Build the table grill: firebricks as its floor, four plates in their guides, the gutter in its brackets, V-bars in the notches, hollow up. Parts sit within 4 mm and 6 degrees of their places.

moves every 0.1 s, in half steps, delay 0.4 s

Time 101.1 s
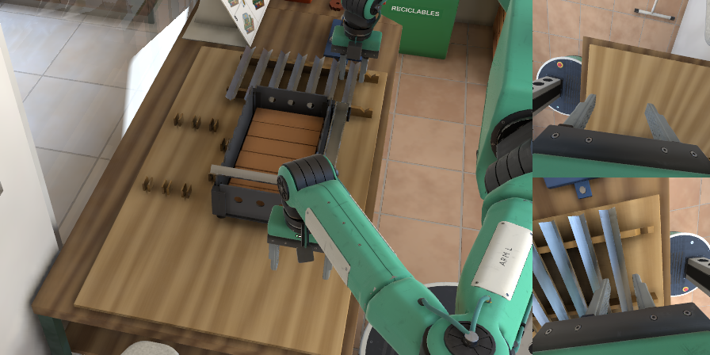C545 R559769601500600500598500478036e625695663 L521751440501600499402501521080e562688358

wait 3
R500514500
R498530501500498500500
R498534501
R500528500
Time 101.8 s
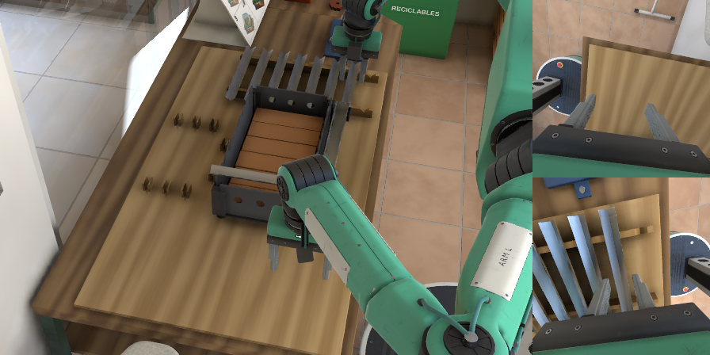C545 R559769601500600500598500479036e625695663 L521751440501600499402501521080e562688358

R502516499500500500500
hold
hold
R502498499500500500464
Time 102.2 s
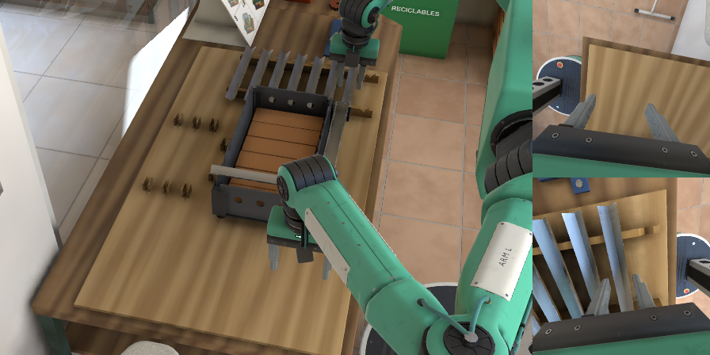C545 R558776601501600500598499480036e624697663 L521751440501600499402501521080e562688358

hold
hold
hold
R500494500
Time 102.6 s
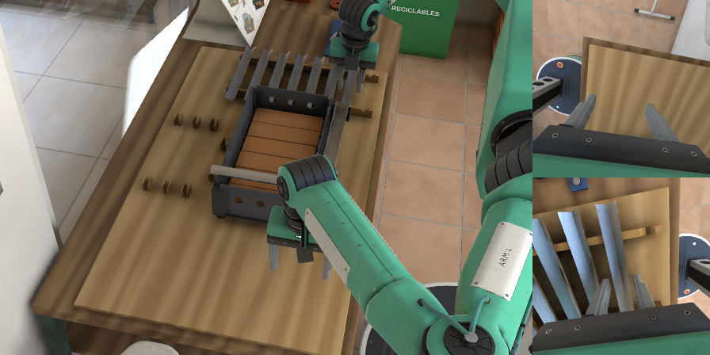C545 R559776601501600500598499479030e623697663 L521751440501600499402501521080e562688358

R500474500e500484500 Le497498503
R501450496500498500500
R497424488500494500500
R492410477500490500500
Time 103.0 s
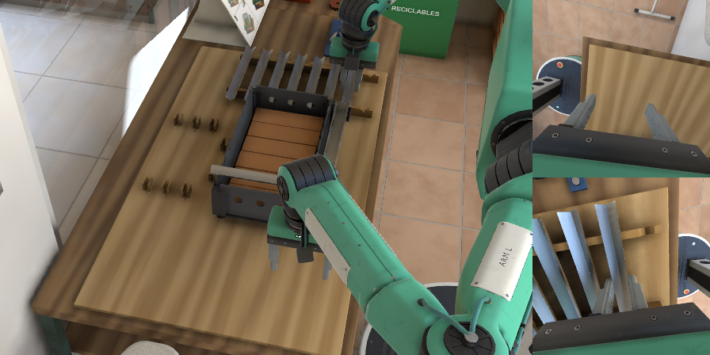C545 R559776601501600500598499479023e623697663 L521751440501600499402501521080e562688358

R481410462500482500500
R473418447500476500500e443462482
R468440434501470502500e426464472
R464462427501466502500e419472468
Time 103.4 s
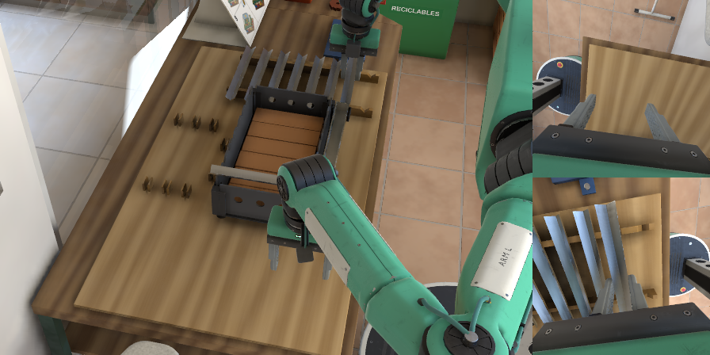C545 R557761599501600500599499484023e623692662 L521751440501600499402501521080e562688358

R463478425500464500500e415480463
R463488425500464500500e417490460
R461496426498464501500e417492452
R459498426498464501500
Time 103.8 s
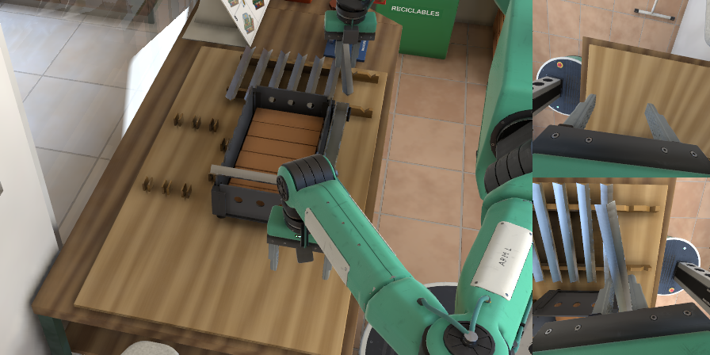C545 R549748583500600501600500509023e608684657 L521751440501600499402501521080e562688358

R461498426501464502500
R463498425501464502500
R462498427500464500500
R462496427498464501500
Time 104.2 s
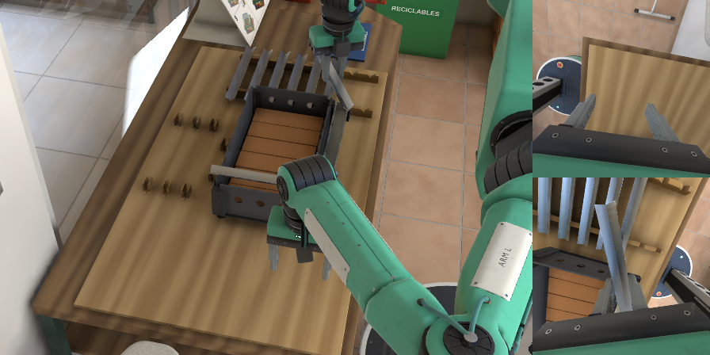C545 R541747569501600500595499532023e590682647 L521751440501600499402501521080e562688358

R462496427498464501500e440502438
R462498427500464500500e444498436
R462498427500464500500e447500434
R462498427499464502500
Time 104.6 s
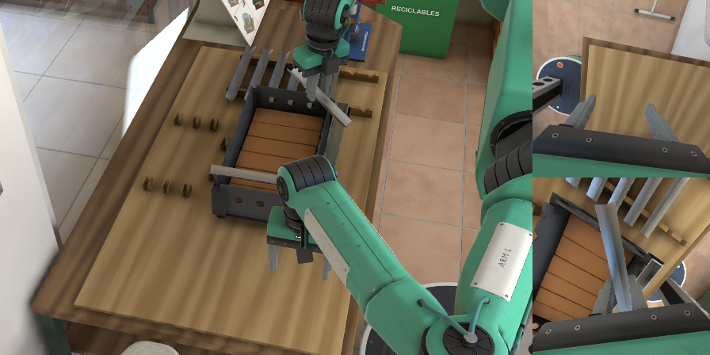C545 R532747553501600501582499557023e575682634 L521751440501600499402501521080e562688358

R462498427499464502500
R462496427500464500500
R462496427500464500500
R462498427498464501500
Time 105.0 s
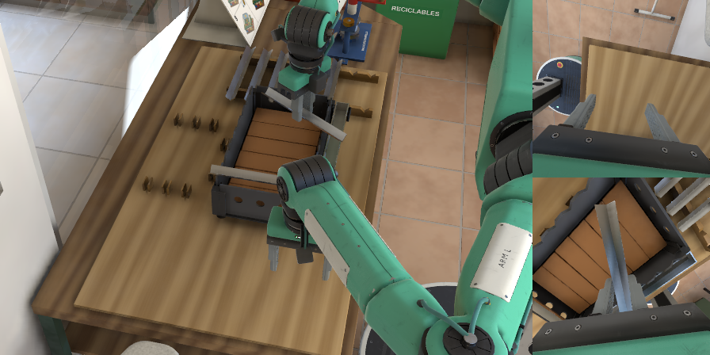C545 R523747537501600501564499577023e563682620 L521751440501600499402501521080e562689357

R465498431499466502500
R466498437501468502500
R474506451501476502500
R485514469498484501500
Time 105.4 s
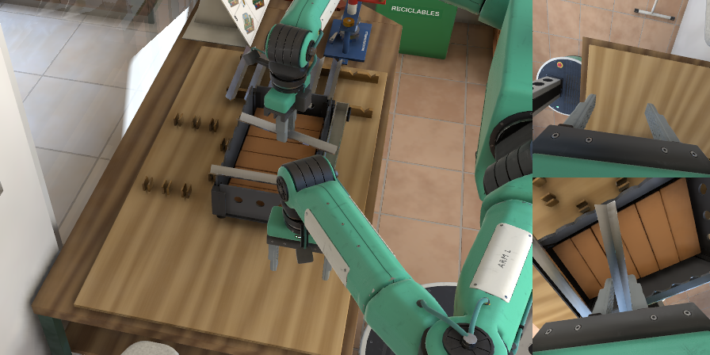C545 R514747520501600500540499592023e554684604 L521751440501600499402501521080e562689358

R494512487498492501500
R499502498
hold
hold
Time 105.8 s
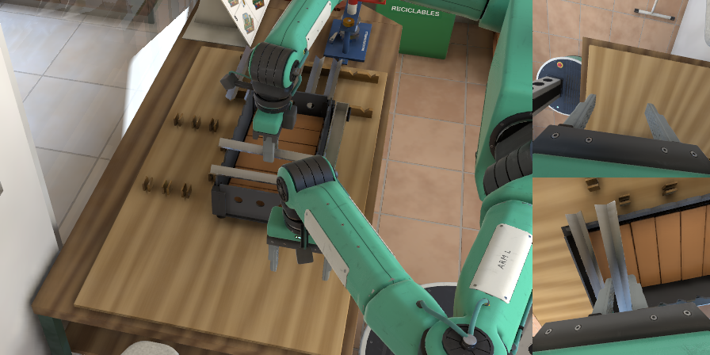C545 R508749509500600500522499598023e550687592 L521751440501600499402501521080e562688358

hold
hold
R503508503
R503520503502498501500
R503524503
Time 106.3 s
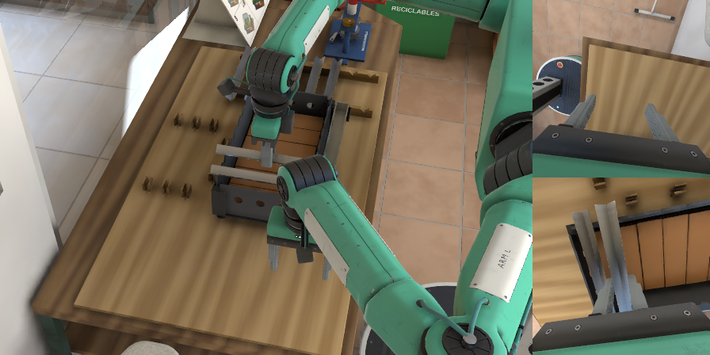C545 R508750509500600500521500598023e549687592 L521751440501600499402501521080e562688358

R502522501500500500500
R502512501
R502502501500500500510
R502498501500500500506
